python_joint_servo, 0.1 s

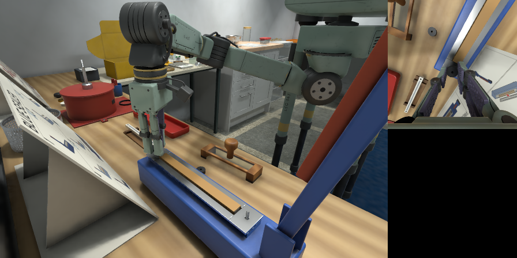R joints 54 105 -79 82 -77 103 -90, 776 -109 911, 0 0 -100, 86 51 0, 23. Torso joints 554. Base. Camera 979 268 1161, -57 -69 -46, -77 64 0
arm.servo_j([0.939, 1.825, -1.377, 1.431, -1.342, 1.791, -1.565])
arm.gripper.move(0.023)
torso.move(0.554)
base.move(0.000, 0.000, 0.000)

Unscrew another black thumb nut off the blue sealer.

arm.servo_j([0.933, 1.821, -1.368, 1.423, -1.350, 1.805, -2.092])
arm.gripper.move(0.019)
